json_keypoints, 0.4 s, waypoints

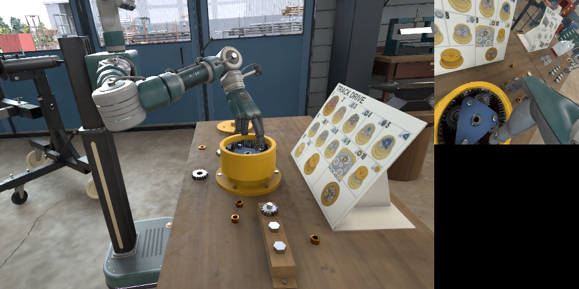R 465 -419 162, -6 9 -99, 37 -92 -11, 96, tips 15 -9 124, 24 103 125, 7 103 125, -10 40 66, -21 40 59. Base. Camera 300 -1109 453, 10 91 -40, 99 -13 -6
{"arm": {"points": [471.3, -429.8, 281.1, 443.2, -365.0, 168.0, 486.1, -472.1, 155.5], "thumb": [14.7, -9.0, 124.0], "index": [23.6, 103.0, 125.2], "middle": [6.6, 102.5, 125.5], "ring": [-9.8, 40.0, 66.3], "little": [-21.1, 39.5, 59.0]}, "base": [0.0, 0.0, 0.000]}

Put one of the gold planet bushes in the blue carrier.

{"arm": {"points": [471.6, -429.4, 281.2, 443.5, -364.7, 168.1, 486.5, -471.8, 155.7], "thumb": [14.8, -8.2, 124.5], "index": [23.5, 102.5, 125.3], "middle": [6.7, 102.7, 125.5], "ring": [-9.9, 39.9, 66.3], "little": [-21.5, 39.5, 58.4]}, "base": [-6.9, -52.8, 0.002]}
